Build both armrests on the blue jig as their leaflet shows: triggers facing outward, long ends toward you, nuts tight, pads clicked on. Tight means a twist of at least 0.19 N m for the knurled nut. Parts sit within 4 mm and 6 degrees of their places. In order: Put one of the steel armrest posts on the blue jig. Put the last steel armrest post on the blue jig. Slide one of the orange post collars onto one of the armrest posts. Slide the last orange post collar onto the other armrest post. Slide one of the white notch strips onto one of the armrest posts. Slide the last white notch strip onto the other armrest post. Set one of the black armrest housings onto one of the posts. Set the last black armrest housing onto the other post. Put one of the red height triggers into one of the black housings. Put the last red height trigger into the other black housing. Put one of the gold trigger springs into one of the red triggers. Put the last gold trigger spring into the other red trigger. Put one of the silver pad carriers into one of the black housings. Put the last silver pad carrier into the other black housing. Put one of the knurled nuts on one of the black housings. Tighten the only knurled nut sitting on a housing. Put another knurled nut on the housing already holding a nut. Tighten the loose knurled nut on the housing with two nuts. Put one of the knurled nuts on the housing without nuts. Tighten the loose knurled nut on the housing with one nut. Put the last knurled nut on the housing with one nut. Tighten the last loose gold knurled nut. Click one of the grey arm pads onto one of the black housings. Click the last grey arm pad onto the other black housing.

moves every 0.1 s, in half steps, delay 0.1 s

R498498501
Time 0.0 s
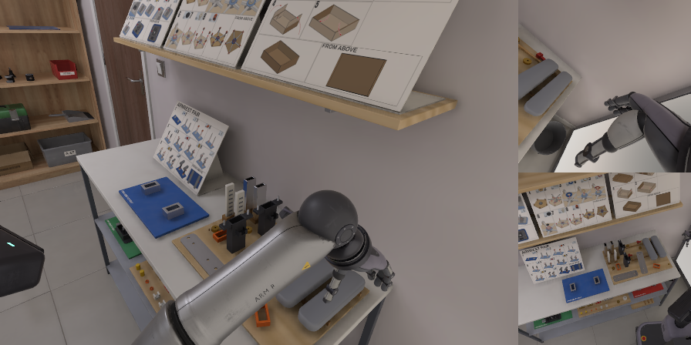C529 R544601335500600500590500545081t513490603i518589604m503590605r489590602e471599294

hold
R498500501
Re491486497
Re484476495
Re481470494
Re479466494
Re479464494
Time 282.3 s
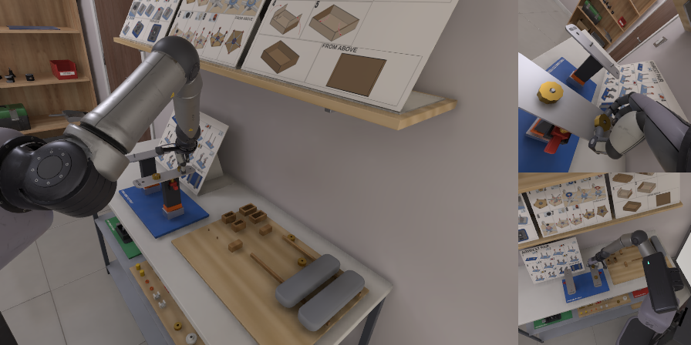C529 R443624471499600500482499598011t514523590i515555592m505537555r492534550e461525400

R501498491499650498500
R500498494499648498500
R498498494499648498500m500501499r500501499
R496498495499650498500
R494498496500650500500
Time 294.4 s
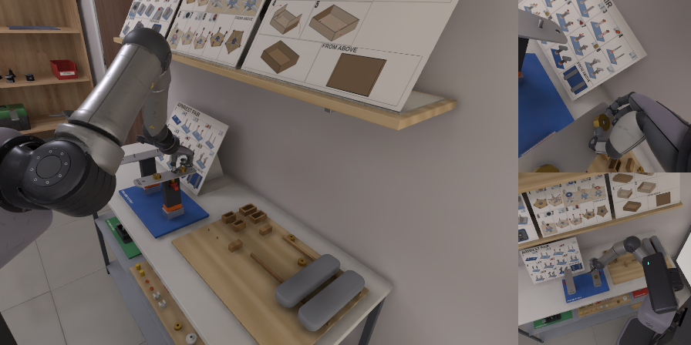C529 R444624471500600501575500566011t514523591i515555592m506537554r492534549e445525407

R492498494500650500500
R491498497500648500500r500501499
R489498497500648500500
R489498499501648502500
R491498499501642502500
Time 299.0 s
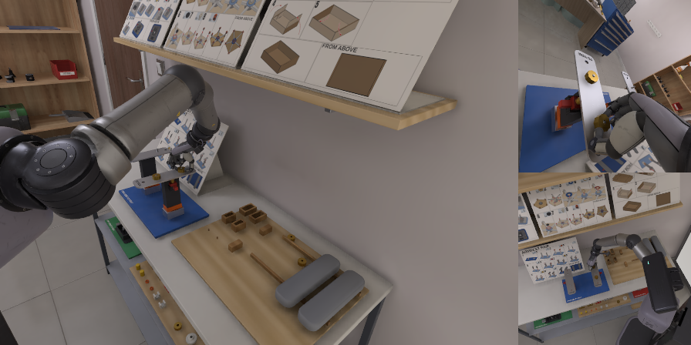C529 R443625471500600500408500539011t514522590i515555591m506537559r492534553e464536406

R501496496500642500500m500500497r500500498
R501496496500648500500r500500498
R500498494500650500500m500500497r500500498
R500498494500650500500e441460500
R500498494500650500500t502507497m500500498r500500498
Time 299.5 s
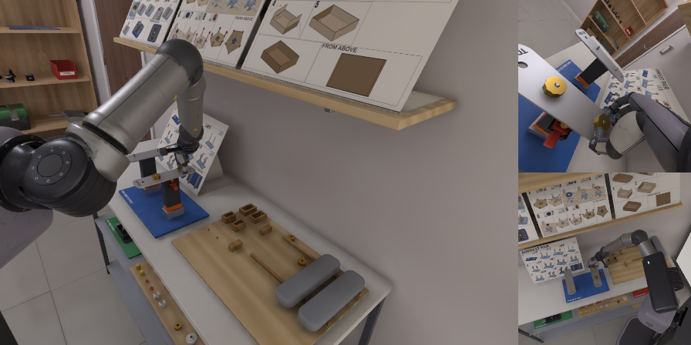C529 R443624471499600500472500596011t513522591i514555592m506537556r492534551e460525401

R500498494499650498500m500500498e397480526
R500498494499650498500
R498498494499650498500m500501498r500501498
R496498493499650498500
R494498494500650500500
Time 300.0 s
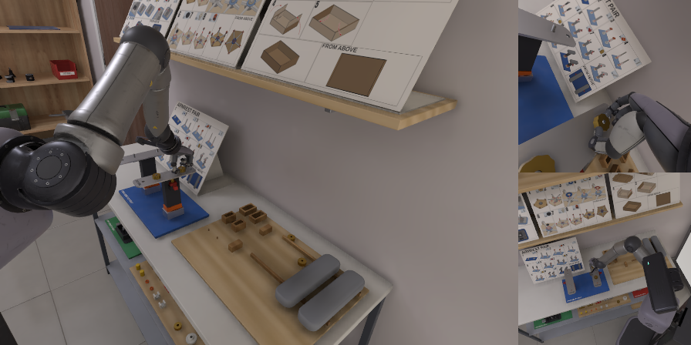C529 R444624471500600501568500574011t515522591i515554592m506538553r492535548e443524407

R492498494500650500500
R490500495501650502500r499501499
R489500497499650503500
R489498497499650503500
R491498499499642503500
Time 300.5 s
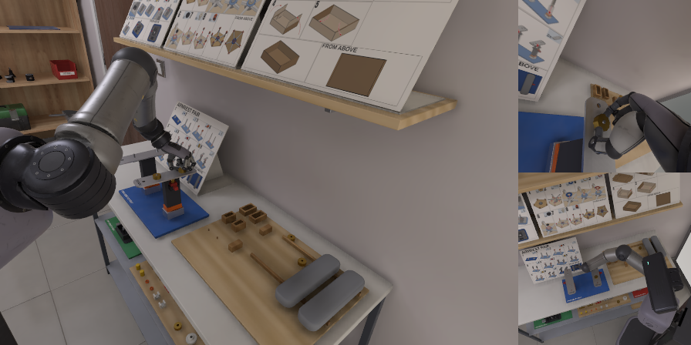C529 R444625470501600501598500480011t514522591i515554592m506538552r491536547e436540415

R491498499501604502500
hold
R495498497500524500500
hold
R497500499
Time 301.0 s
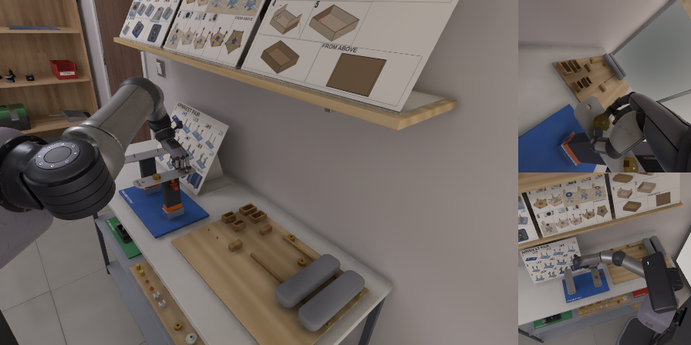C529 R443624470500600500573500432011t515522591i514554592m506538552r491536547e436550418

hold
hold
hold
hold
R497500499500486500500t500504498i501495498
R497500499500464500500t499500500i500499500
